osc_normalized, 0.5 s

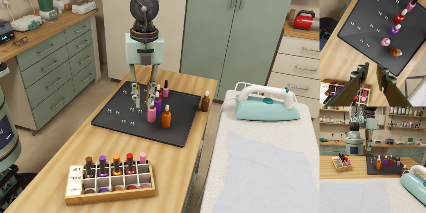R 677 185 181, 0 -2 -100, 89 45 -1, 27. Camera 956 -569 729, -22 78 -58, 95 30 4

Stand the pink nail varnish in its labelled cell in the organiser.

[-0.005, 0.756, -0.045, 0.000, 0.000, 0.000, 0.69]
